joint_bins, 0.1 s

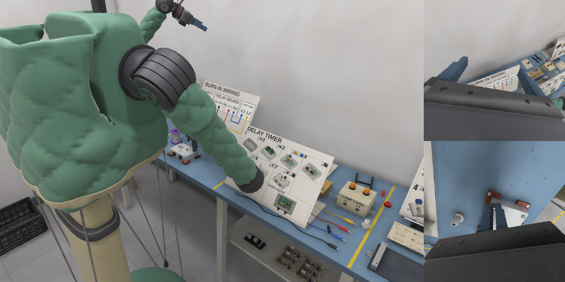R joints 33 13 -68 105 -145 103 133, 539 141 54, 1 0 -100, -86 -51 -1, 8. L joints 50 46 -18 128 -118 83 16, 728 245 656, 74 -45 -51, -56 -82 -9, 110. Torso joints 871. Base. Camera -374 -815 840, 65 59 -49, 67 -74 -1

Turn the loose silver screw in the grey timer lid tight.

135 131 120 128 135 124 101 53 128 128 128 128 128 128 128 255 128 128 128 128
